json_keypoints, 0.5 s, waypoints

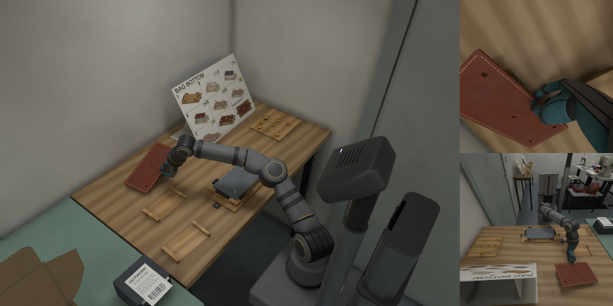R 695 75 57, 91 21 -35, -35 -3 -94, 0, tips 20 53 95, 23 61 105, 5 29 66. Base. Camera -142 712 1006, 46 -60 -65, -79 -62 1
{"arm": {"points": [585.8, 49.3, 99.1, 698.8, 75.2, 66.4, 691.7, 74.5, 47.7], "thumb": [20.0, 53.1, 94.8], "index": [23.3, 61.3, 105.3], "middle": [4.6, 28.6, 65.8]}, "base": [0.0, 0.0, 0.000]}

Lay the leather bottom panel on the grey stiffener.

{"arm": {"points": [584.0, 42.1, 135.3, 698.1, 71.1, 109.9, 691.8, 72.5, 91.0], "thumb": [20.1, 59.6, 90.4], "index": [20.5, 52.0, 103.3], "middle": [4.7, 28.8, 65.8]}, "base": [0.2, 0.0, 0.000]}
